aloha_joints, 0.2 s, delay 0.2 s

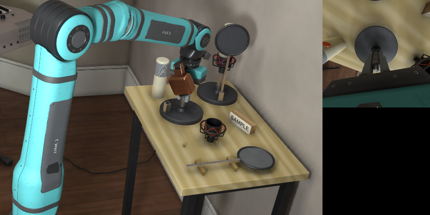R joints -37 2 107 0 70 168, 545 358 65, 0 0 -100, 75 -66 0, 17. Camera 50 -1130 944, 23 83 -51, 97 -20 12
[-0.638, 0.038, 1.874, -0.001, 1.227, 2.926, 0.16]

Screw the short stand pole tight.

[-0.638, 0.039, 1.872, -0.001, 1.230, 2.823, 0.29]
